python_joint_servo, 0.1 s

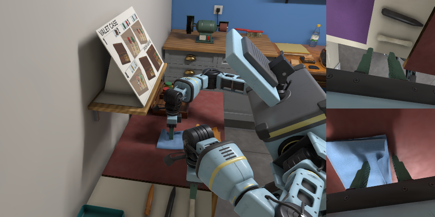R joints 118 34 -86 96 -93 89 -124, 544 -149 14, 0 5 -100, 8 -100 -5, 49. L joints 154 67 -103 122 108 -98 55, 415 321 152, -1 1 -100, 1 -100 -1, 34. Torso joints 308. Base. Camera 430 918 818, 13 -84 -52, -99 -16 2
right.servo_j([2.058, 0.597, -1.497, 1.669, -1.619, 1.556, -2.157])
right.gripper.move(0.049)
left.servo_j([2.689, 1.176, -1.801, 2.126, 1.884, -1.706, 0.952])
left.gripper.move(0.034)
torso.move(0.308)
base.move(0.000, 0.000, 0.000)

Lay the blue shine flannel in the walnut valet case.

right.servo_j([2.053, 0.584, -1.500, 1.658, -1.620, 1.552, -2.155])
right.gripper.move(0.046)
left.servo_j([2.689, 1.175, -1.801, 2.124, 1.884, -1.706, 0.950])
